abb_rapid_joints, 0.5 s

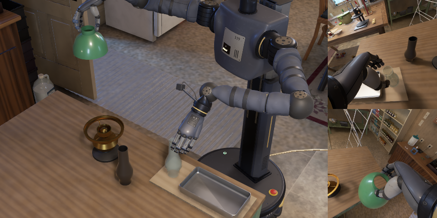R joints 99 54 -62 87 -115 94 -117, 618 -388 421, 17 26 -95, 85 -52 1, 52, tips 15 13 124, 21 80 125, 4 80 125, -12 73 122, -28 75 109. L joints 86 56 -91 116 46 -73 108, 572 182 185, 18 -28 -94, -84 -55 0, 51, tips 15 -15 124, 21 -81 126, 4 -81 125, -12 -81 122, -28 -82 110. Torso joints 686. Camera 1307 1133 1288, -45 -64 -62, -82 58 0
T_ROB_R: MoveAbsJ [98.8,54.0,-61.8,87.5,-114.9,94.5,-117.5], vmax, fine, tool0;
T_ROB_R: g_MoveTo 52.1;
T_ROB_R: Set_thumb [15.2,12.9,124.4];
T_ROB_R: Set_index [20.8,80.1,125.3];
T_ROB_R: Set_middle [3.7,80.0,125.2];
T_ROB_R: Set_ring [-12.3,73.0,121.7];
T_ROB_R: Set_little [-27.6,74.5,109.2];
T_ROB_L: MoveAbsJ [85.8,55.9,-91.4,116.2,46.3,-73.0,108.0], vmax, fine, tool0;
T_ROB_L: g_MoveTo 51.0;
T_ROB_L: Set_thumb [14.9,-14.9,124.4];
T_ROB_L: Set_index [20.7,-80.8,125.8];
T_ROB_L: Set_middle [4.1,-81.0,125.3];
T_ROB_L: Set_ring [-12.3,-80.8,121.7];
T_ROB_L: Set_little [-27.6,-82.5,109.5];
Set_torso [686.3];

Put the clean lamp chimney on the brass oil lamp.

T_ROB_R: MoveAbsJ [98.9,54.0,-61.7,87.5,-114.9,94.7,-117.5], vmax, fine, tool0;
T_ROB_R: g_MoveTo 37.3;
T_ROB_R: Set_thumb [17.0,41.5,118.2];
T_ROB_R: Set_index [20.3,62.0,122.3];
T_ROB_R: Set_middle [4.4,67.0,122.2];
T_ROB_R: Set_ring [-12.3,72.5,121.6];
T_ROB_R: Set_little [-27.6,74.3,109.2];
T_ROB_L: MoveAbsJ [81.6,52.0,-94.4,112.7,40.3,-70.0,112.2], vmax, fine, tool0;
T_ROB_L: g_MoveTo 51.6;
T_ROB_L: Set_thumb [14.9,-12.9,124.4];
T_ROB_L: Set_index [20.7,-79.8,125.8];
T_ROB_L: Set_middle [4.1,-79.4,125.2];
T_ROB_L: Set_ring [-12.3,-80.5,121.7];
T_ROB_L: Set_little [-27.7,-82.5,109.5];
